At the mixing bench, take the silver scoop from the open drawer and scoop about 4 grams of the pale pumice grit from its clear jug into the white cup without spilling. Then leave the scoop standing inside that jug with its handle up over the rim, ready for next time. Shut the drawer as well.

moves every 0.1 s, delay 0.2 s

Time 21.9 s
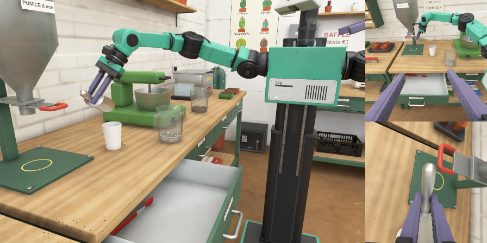C516 R423539454448581473416456531016e508495519 L599489418411535530531497595080e685528422

hold
hold
hold
hold
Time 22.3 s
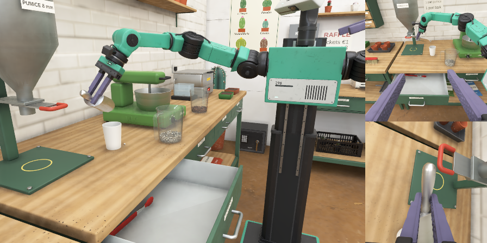C516 R423539454448581473416456531016e508495519 L599489418411535530531497595080e685528422

hold
hold
hold
hold
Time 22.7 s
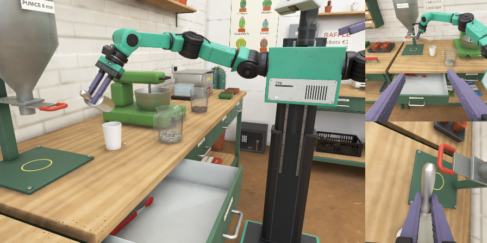C516 R423539454448581473416456531016e508495519 L599489418411535530531497595080e685528422

hold
hold
hold
hold
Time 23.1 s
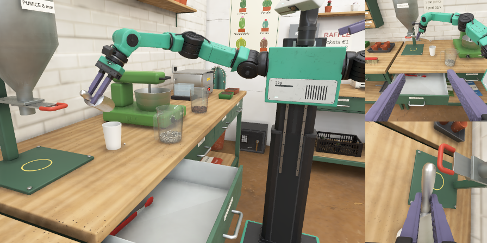C516 R423539454448581473416456531016e508495519 L599489418411535530531497595080e685528422

hold
hold
hold
hold
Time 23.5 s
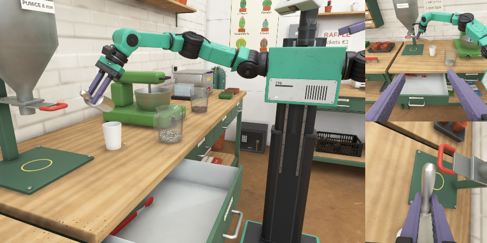C516 R423539454448581473416456531016e508495519 L599489418411535530531497595080e685528422

hold
hold
hold
hold
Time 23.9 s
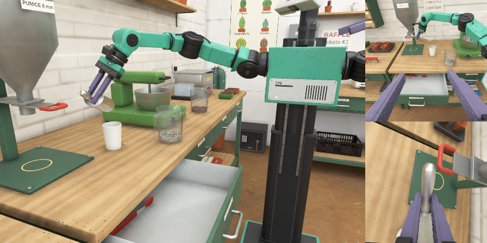C516 R423539454448581473416456531016e508495519 L599489418411535530531497595080e685528422

hold
hold
hold
hold
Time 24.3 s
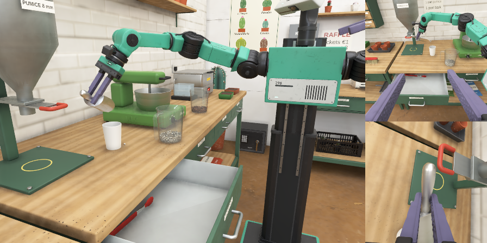C516 R423539454448581473416456531016e508495519 L599489418411535530531497595080e685528422

hold
hold
hold
hold
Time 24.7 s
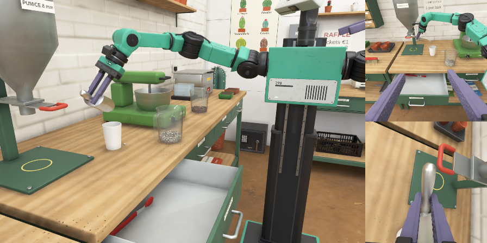C516 R423539454448581473416456531016e508495519 L599489418411535530531497595080e685528422

hold
hold
hold
hold
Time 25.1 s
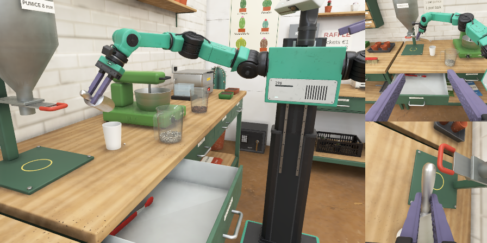C516 R423539454448581473416456531016e508495519 L599489418411535530531497595080e685528422

hold
hold
hold
hold
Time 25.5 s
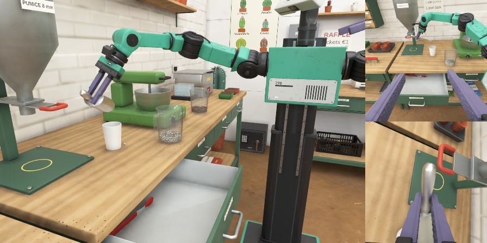C516 R423539454448581473416456531016e508495519 L599489418411535530531497595080e685528422

hold
hold
hold
hold
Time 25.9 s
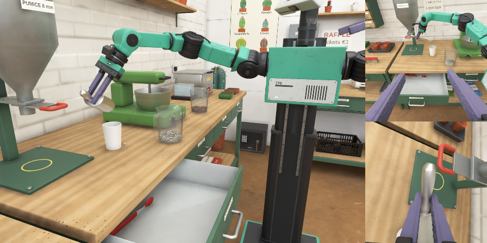C516 R423539454448581473416456531016e508495519 L599489418411535530531497595080e685528422

hold
hold
hold
hold
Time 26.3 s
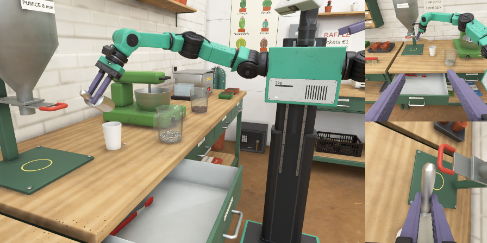C516 R423539454448581473416456531016e508495519 L599489418411535530531497595080e685528422

hold
hold
hold
hold
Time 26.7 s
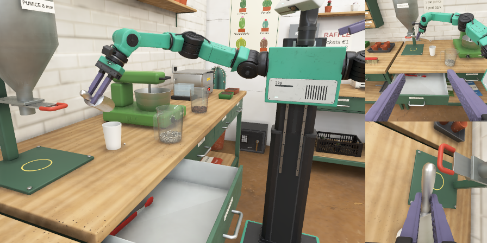C516 R423539454448581473416456531016e508495519 L599489418411535530531497595080e685528422

hold
hold
hold
hold
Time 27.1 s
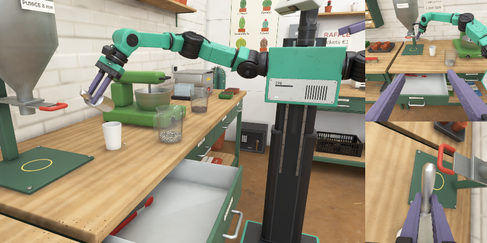C516 R423539454448581473416456531016e508495519 L599489418411535530531497595080e685528422

hold
hold
hold
hold
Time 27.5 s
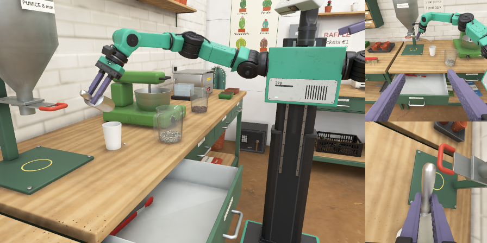C516 R423539454448581473416456531016e508495519 L599489418411535530531497595080e685528422

hold
hold
hold
hold
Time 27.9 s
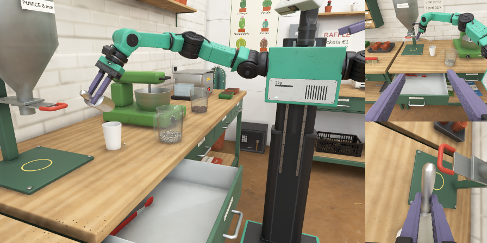C516 R423539454448581473416456531016e508495519 L599489418411535530531497595080e685528422

hold
hold
hold
hold
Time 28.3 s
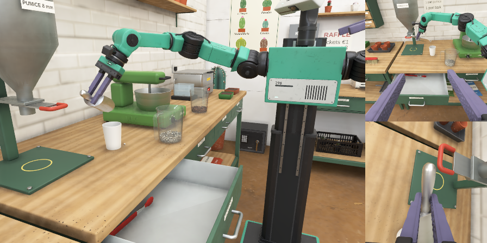C516 R423539454448581473416456531016e508495519 L599489418411535530531497595080e685528422

hold
Re501496498
Re503491496
R503498500e504488495
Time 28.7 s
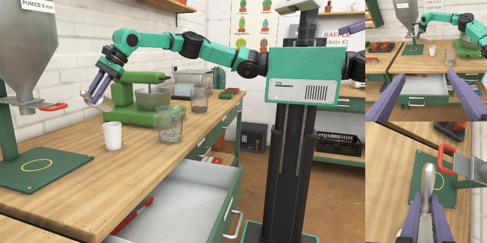C516 R423539454448581473416456531016e508494519 L599489418411535530531497595080e685528422

Re505487494
Re505487493
Re506487492
Re506487491
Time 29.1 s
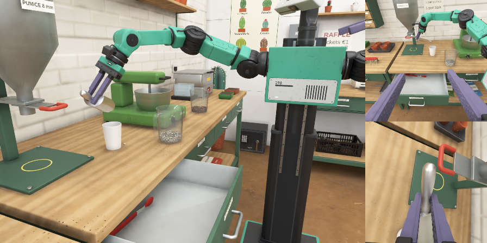C516 R423539454448581473416456531016e511489517 L599489418411535530531497595080e685528422

Re506488491
Re506489490
Re507490489
Re507490488
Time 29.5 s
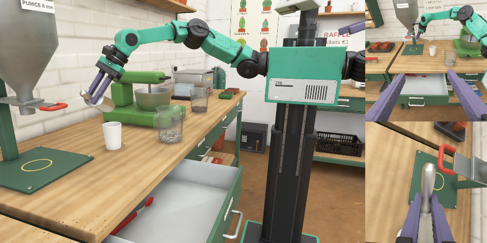C516 R423539454448581473416456531016e513484514 L599489418411535530531497595080e685528422

Re507490488
Re507491487
Re507493487
R500498503499501501500
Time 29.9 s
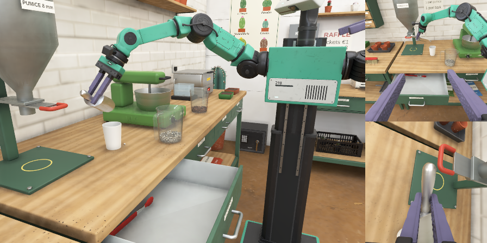C516 R423539454448581473416456531016e516480510 L599488418411535530531497595080e685528422

R499498505497502501500
R497497507494505502500
R495495510491508503500
R494495513489509503500
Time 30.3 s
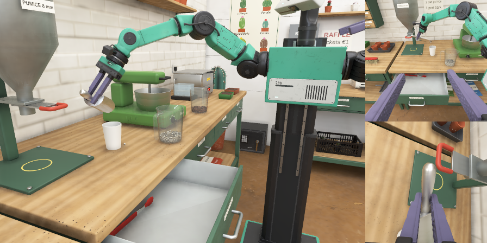C516 R422539455445578471418456537016e518477509 L599489418411535530531497595080e685528422

R492495515487511504500
R491494515486512505500
R491495516486512505500
R492495516487511505500
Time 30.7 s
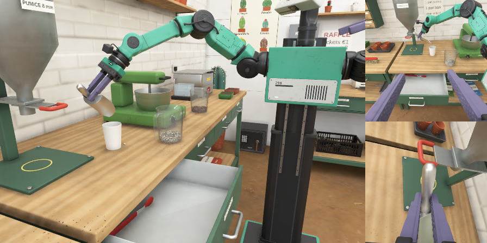C516 R418537461436569466428461557016e518476517 L599488418411535530531497595080e685528422

R493494516487511505500
R495494517487512506500
R498494517488513507500
R502493517490513508500
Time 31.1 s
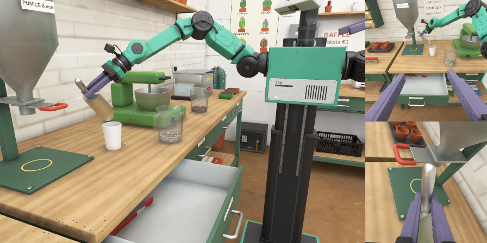C516 R414536468424556466443469576016e519476525 L599489418411535530531497595080e685528422

R504493517491513509500
R506493517491513509500
R506494517491513510500
R506494518491513510500e500501505
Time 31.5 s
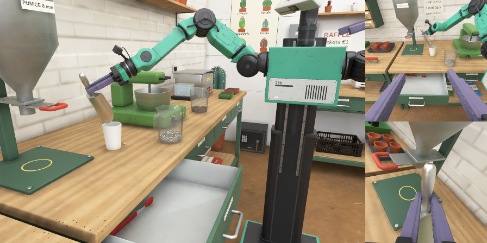C516 R415533475412540474463476590016e522472526 L599489418411535530531497595080e685528422

R506494518491513510500e497506510
R506494519490513510500e496508508
R507494518491513510500e495508504
R509495517491513511500e493508500
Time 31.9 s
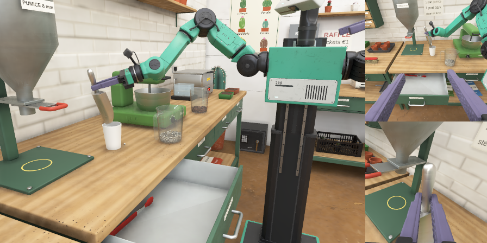C516 R417531482404526486482484597016e522473528 L599489418411535530531497595080e685528422

R511496515492513512500
R513498513493513512500
R515499513493513512500
R516499512492512512500
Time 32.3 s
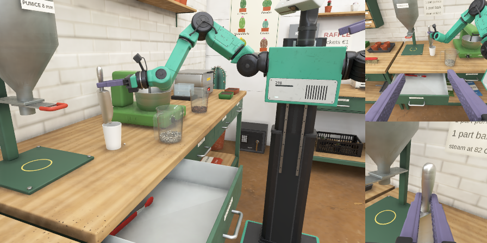C516 R422530489400507505505497600016e518478529 L599489418411535530531497595080e685528422

R517500512493512513500
R516500511494512512500
R514499510494510510500
R511499508496507508500
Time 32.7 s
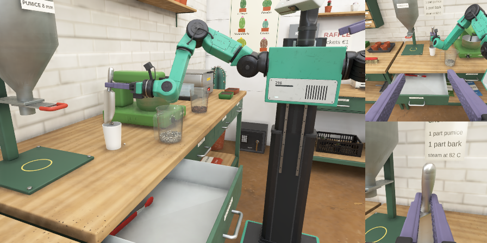C516 R428531494403492521521509597016e514484528 L599489418411535530531497595080e685528422

R507499505498505505500
R504499503499503503500
hold
hold
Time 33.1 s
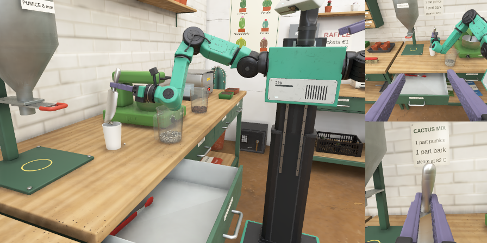C516 R432531496407484532530516594016e511491527 L599489418411535530531497595080e685528422

hold
hold
R501498501
R501497500
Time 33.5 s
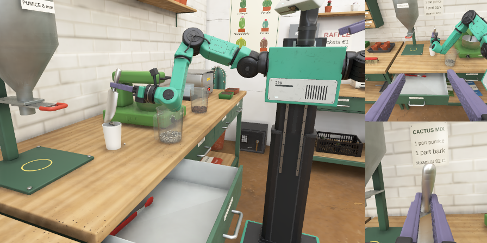C516 R432531496407484532529516594016e510491527 L599489418411535530531497595080e685528422

hold
hold
R501499501
hold
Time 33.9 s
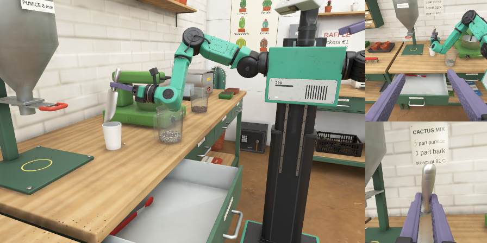C516 R432531496407484532529516594016e511491527 L599489418411535530531497595080e685528422

hold
hold
R501498501
R500496501500501498500
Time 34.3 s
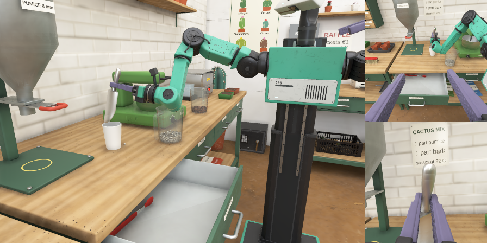C516 R432531496407484532529516594016e510491527 L599489418411535530531497595080e685528422

R498493500501502496500
R495488498502504493500
R493483498502506490500
R496481501502508488500
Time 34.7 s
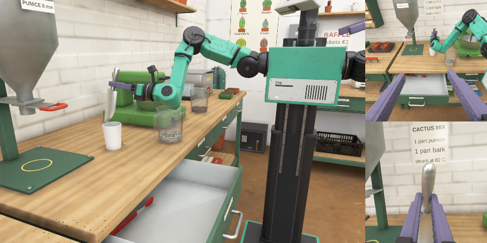C516 R430528496407489535534513593016e511489527 L599489418411535530531497595080e685528422

R502481505503510487500
R513485511502511487500e507487501
R524490518500513487500e508487504
R534493523499514488500
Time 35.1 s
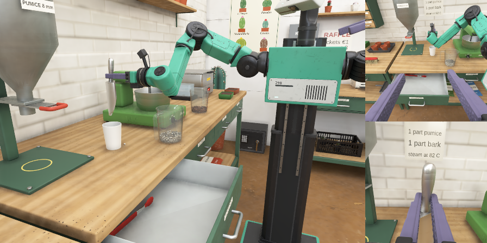C516 R431522498413506548548501588016e514484528 L599489418411535530531497595080e685528422

R539495525499515489500e510487507
R541496527499516489500e513482502
R541496527499516489500e516479500
R542496526499516489500e514484503
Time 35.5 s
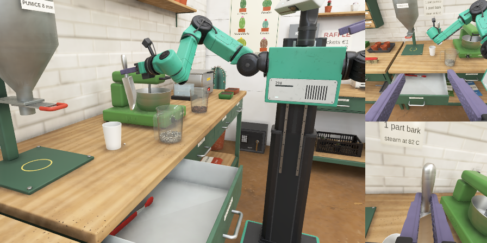C516 R444520506425520563563493577016e518479531 L599488418411535530531497595080e685528422

R542496526499516489500e510491508
R539499524499515490500e509493507
R535504521500513492500e510490500
R529513515501510495500e504494496
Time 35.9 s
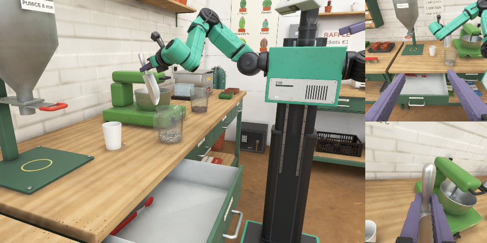C516 R462519517445533577576483562016e524472534 L599489418411535530531497595080e685528422

R522523508501507498500e495502494
R515532503501504501500e490506488
R510537500501502504500e489505479
R508538498501500504500e486509478
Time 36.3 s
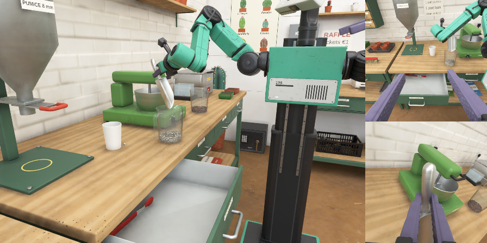C516 R473526522457535583582477552016e526470533 L599489418411535530531497595080e685528422

R508536498501500503500e486511478
R507532499501500503500e489509477
R505526500e491509483
R503519500
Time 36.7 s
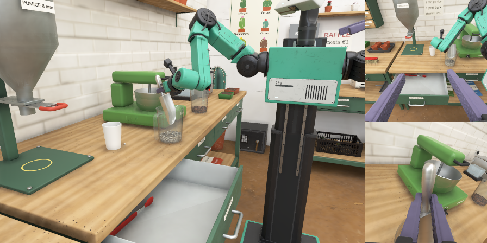C516 R476545521456529585584481550016e519475521 L599489418411535530531497595080e685528422

R501515500498500499500
R501512501499500498500
R501510502
R500506501499500499500e498502496
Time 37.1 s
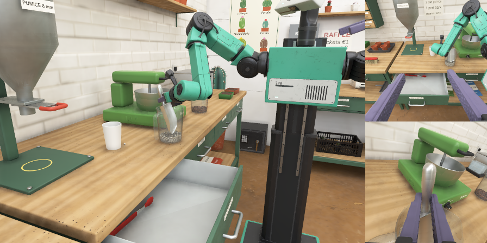C516 R477552521456530585584481550016e516479519 L599488418411535530531497595080e685528422

R500503500e501498494
hold
hold
hold
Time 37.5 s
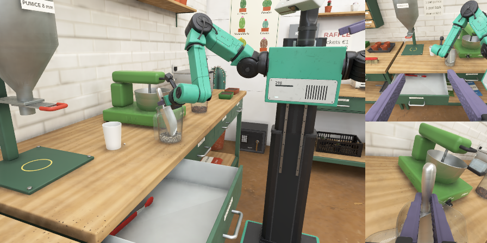C516 R477555521457531584584480551016e516479517 L599489418411535530531497595080e685528422

hold
hold
hold
R501500501
